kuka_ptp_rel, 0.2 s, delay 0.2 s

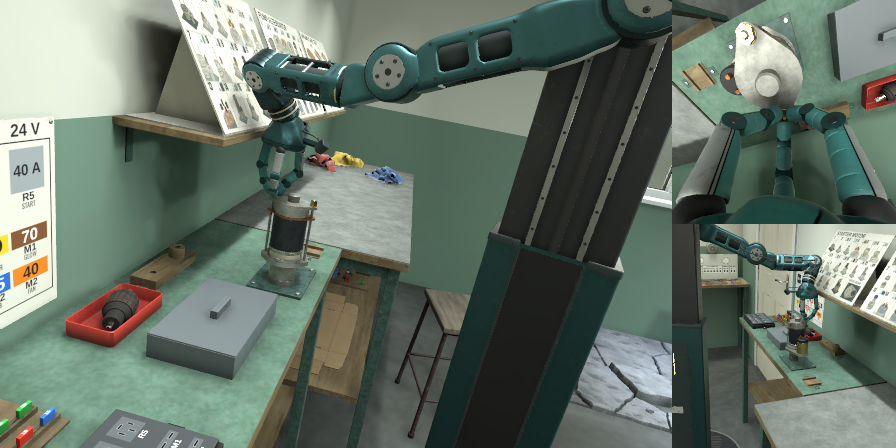R joints 88 60 30 -33 -108 -60, 45 -552 216, 2 -7 -100, 84 -53 5, 7, tips 0 -11 152, 11 6 151, -10 6 152. Torso joints 812. Base. Camera 821 -28 462, -86 -41 -31, -47 86 18

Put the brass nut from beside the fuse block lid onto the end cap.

PTP_REL {A1 -0.15, A2 -1.16, A3 2.86, A4 -0.93, A5 -0.40, A6 -2.60}
GRIP(8.3)
SET_thumb({thumb_x 0.0, thumb_y -8.0, thumb_z 3.0})
SET_index({index_x 9.2, index_y 5.1, index_z 4.3})
SET_middle({middle_x -10.4, middle_y 5.2, middle_z 4.5})
